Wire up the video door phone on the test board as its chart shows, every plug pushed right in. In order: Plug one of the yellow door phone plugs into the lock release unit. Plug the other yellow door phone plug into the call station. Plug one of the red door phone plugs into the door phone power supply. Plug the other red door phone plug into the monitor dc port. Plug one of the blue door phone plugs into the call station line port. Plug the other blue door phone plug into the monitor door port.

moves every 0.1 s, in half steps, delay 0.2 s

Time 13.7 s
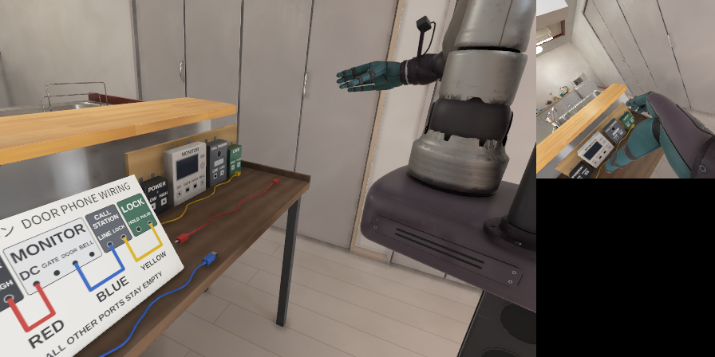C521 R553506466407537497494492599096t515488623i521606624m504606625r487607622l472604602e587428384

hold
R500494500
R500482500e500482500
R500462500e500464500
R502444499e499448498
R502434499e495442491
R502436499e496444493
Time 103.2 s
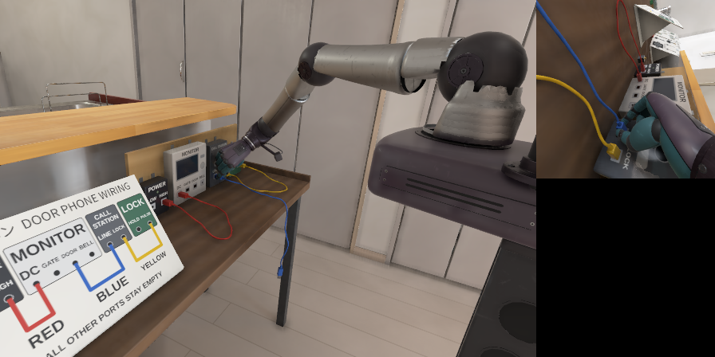C521 R466593501444579527457500410001t518536624i516559626m507545563r490543556l478542551e532498449

hold
hold
hold
hold
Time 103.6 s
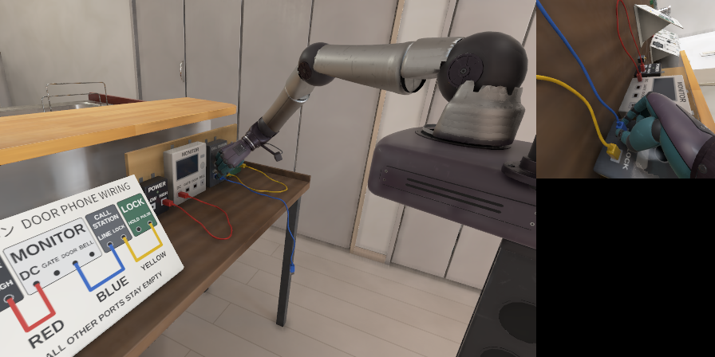C521 R466594501444579526457500410001t518536624i516560626m507545563r490543556l478542551e532498449

hold
hold
hold
hold
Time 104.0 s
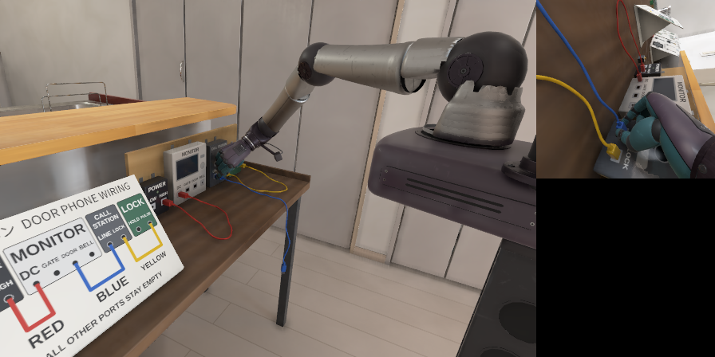C521 R466593501444579526457500410001t518536624i516560626m507545563r490543556l478542551e532498449

hold
hold
hold
hold
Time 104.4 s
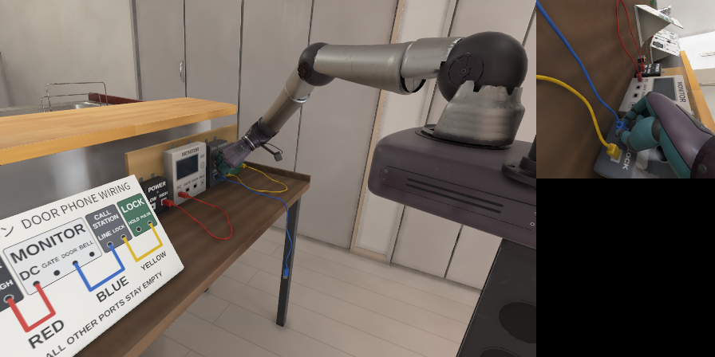C521 R466593501444579526457500410001t518536624i516560626m507545563r490543556l478542551e532498449

hold
hold
hold
hold
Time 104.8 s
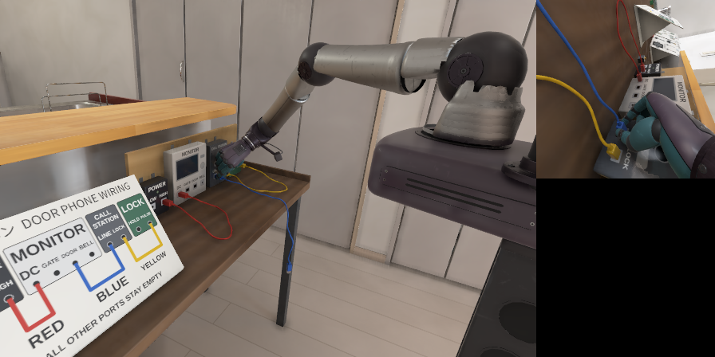C521 R466593501444579526457500410001t518536624i516560626m507545563r490543556l478542551e532498449

hold
hold
hold
hold
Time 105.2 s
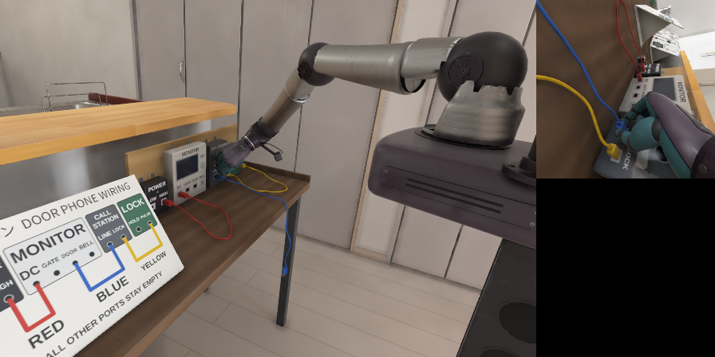C521 R466593501444579526457500410001t518536624i516560626m507545563r490543556l478542551e532498449

hold
hold
Rt504528486
Rt504527487i506471486
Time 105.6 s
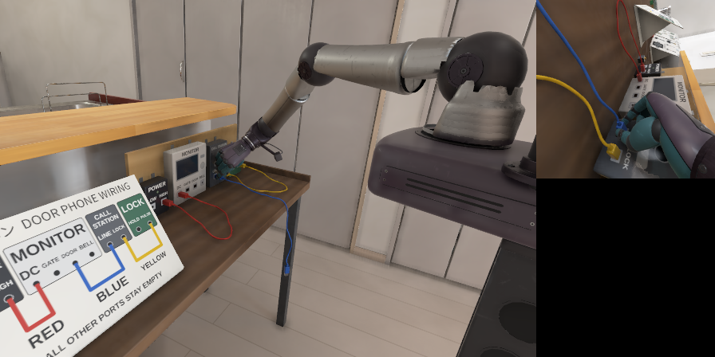C521 R466593501444579526457500410001t518536624i516560626m507545563r490543556l478542551e532498449

Rt502514495i503485495
Rt500499500i500501500
Rt500498500i499502500
Rt500496500i499504500
Rt500489500i500510499m500499503r500499502l500499502
Rt499489501i500510499m500499504r500499504
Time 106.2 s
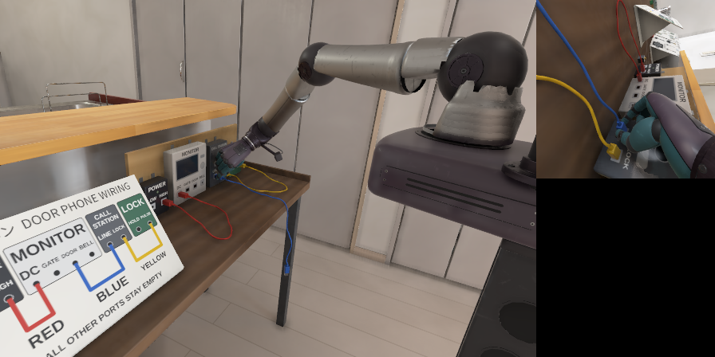C521 R467594501444579526457500410005t518534624i515563626m507545563r490543556l478542551e532498449

Rt498493500i500506499m500498506l501498505
Rt498497500i500501500m500499507r500499506l501497504
R503490498t498498500i500499500m500500506l501499505
R507476496t498498500i500499500m500501505r500499505l500499504
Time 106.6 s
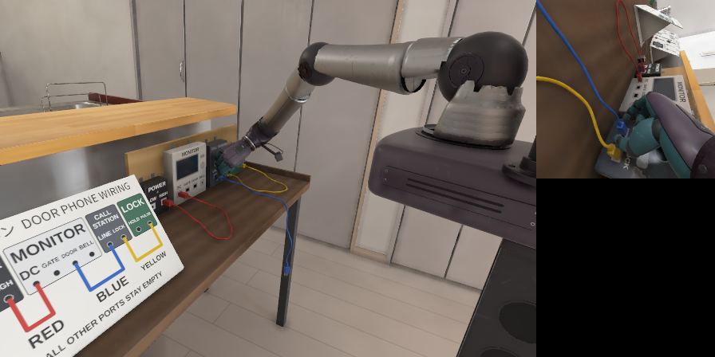C521 R467594501445579527457500410017t516525624i515572625m507542569r490541561l478540555e532498449

R517458490500502500500m500500502r500499503l500500502
R529444482501506502500m499501502l500500501
R555446467502514503500t500500501
R579458449504522507500t501500500
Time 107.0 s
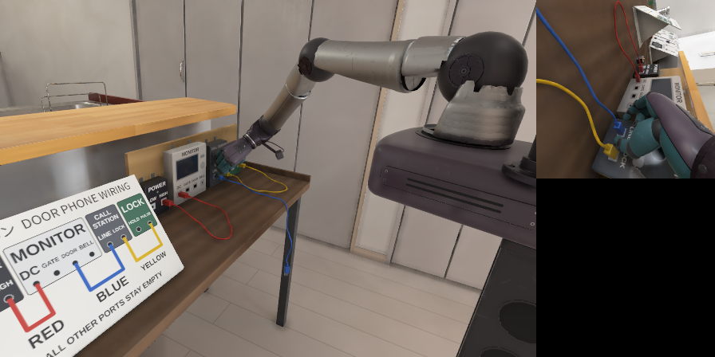C521 R468590500445579527456500410019t514523624i515571625m507543574r490540566l478539559e531490448

R601472435504530507500
R614482425505532509500e540392494
R617488419504534507500e549406498
R619492418506534506500e550422500
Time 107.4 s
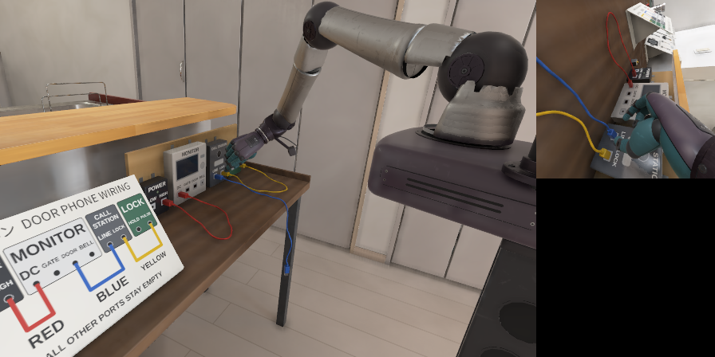C521 R481583493446576536445500416019t515523624i515571625m506544574r490540566l478539559e534470446

R616496417506534506500
R614500416506534506500
R613504415507534508500
R609508412508534507500
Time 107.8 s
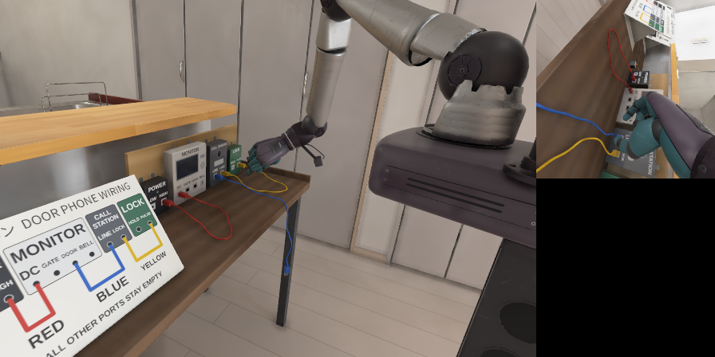C521 R500581480451572549430500429020t515523624i515571625m506544574r490540566l478539559e542459446

R609516412507534505500
R606526414507534505500
R597546419507532505500
R584570428509532504500
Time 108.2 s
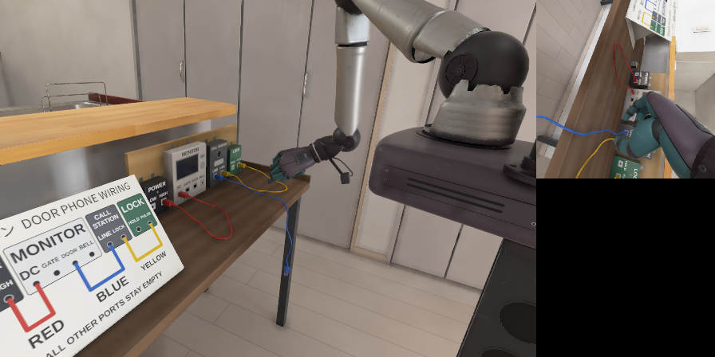C521 R520583465460568562416500446020t515523624i515571625m506544574r490540566l478539559e548459449

R561596445509530504500
R538614465508526502500
R517616481505520502500
R507608492505514502500
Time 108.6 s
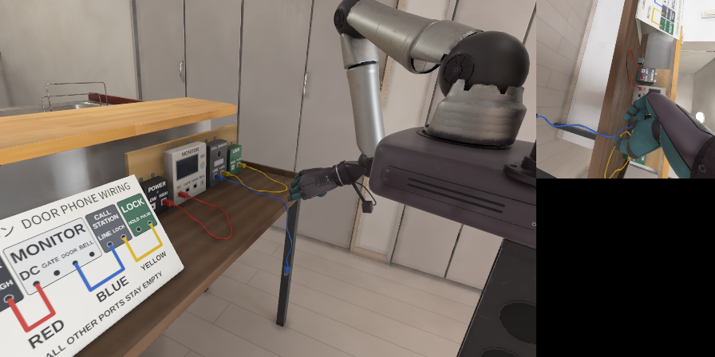C521 R531595456469564570408500460020t515523624i515571625m506544574r490540566l478539559e551481458

R500588496503510501500
R499568498503508501500
R499544498
hold
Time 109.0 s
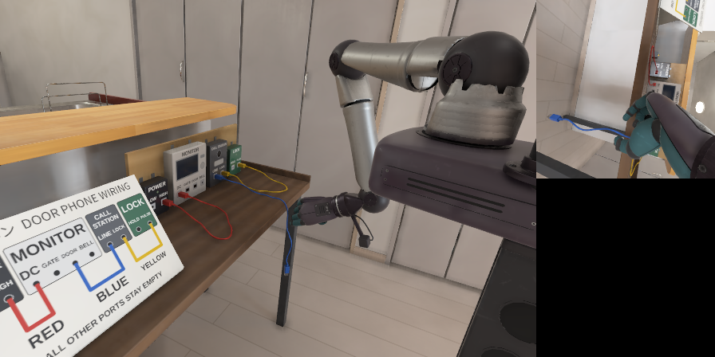C521 R533613454475562574405500468020t515523624i515571625m506544574r490540566l478539559e552499460

hold
hold
hold
hold
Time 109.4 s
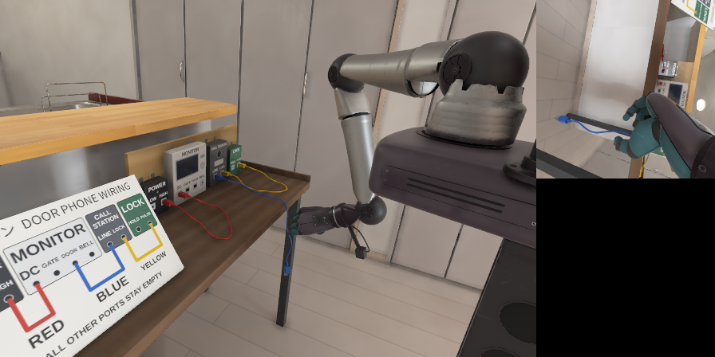C521 R532616454476562575405500469020t515523624i515571625m506544574r490540566l478539559e552502460

R499500498
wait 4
R502508499e503510501
R502522499e503524501
R502540499e503540501
R499554498e502556499
R499560498e500562500
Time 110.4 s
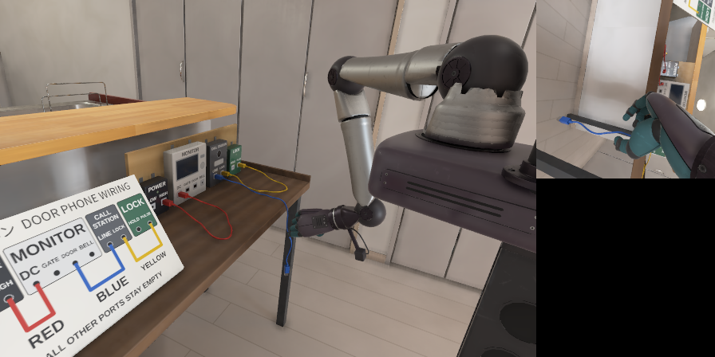C521 R533619454476562575405500469020t515523624i515571625m506544574r490540566l478539559e552506460

R500562500e500564500
R502558499e500558500
R502550499e500552500
R502552499e500554500
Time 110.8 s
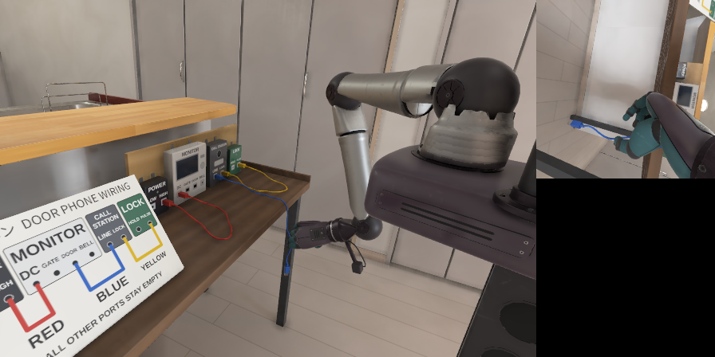C521 R532631454476562575405500469020t515523624i515571625m506544574r490540566l478539559e553516460

R502554499e500556500
R500556500e500558500
R500558500e500560500
R500558500e500558500
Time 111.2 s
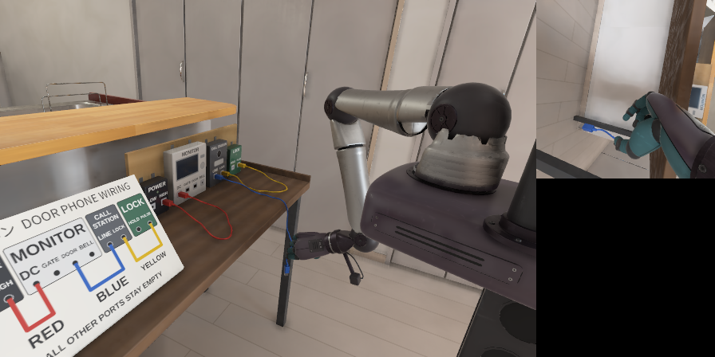C521 R532639454476562575405500469020t515523624i515571625m506544574r490540566l478539559e553525460

R502552499e500554500
R502540499e498542501
hold
hold
